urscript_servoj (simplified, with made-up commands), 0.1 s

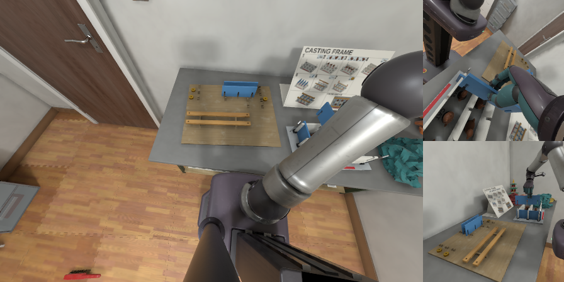R joints 37 34 -21 75 27 107 -156, 368 -290 198, 0 0 -100, -14 99 0, 3, tips 14 37 124, 24 54 125, 5 55 126, -10 42 56, -22 41 51. Torso joints 607. Base. Camera 4 161 671, 44 6 -90, 14 -99 0
servoj([0.6381, 0.6002, -0.3679, 1.3141, 0.4781, 1.8598, -2.7249])
rq_move(248)
set_thumb([0.014, 0.037, 0.124])
set_index([0.024, 0.054, 0.125])
set_middle([0.005, 0.055, 0.126])
set_ring([-0.010, 0.042, 0.056])
set_little([-0.022, 0.041, 0.051])
set_torso([0.607])
set_base([0.000, 0.000, 0.0000])

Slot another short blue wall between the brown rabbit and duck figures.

servoj([0.7824, 0.6684, -0.2732, 1.2300, 0.4221, 1.8584, -2.7480])
rq_move(255)
set_thumb([0.016, 0.055, 0.117])
set_index([0.022, 0.045, 0.121])
set_middle([0.005, 0.046, 0.121])
set_ring([-0.010, 0.043, 0.055])
set_little([-0.022, 0.042, 0.051])
set_base([0.000, 0.000, 0.0005])
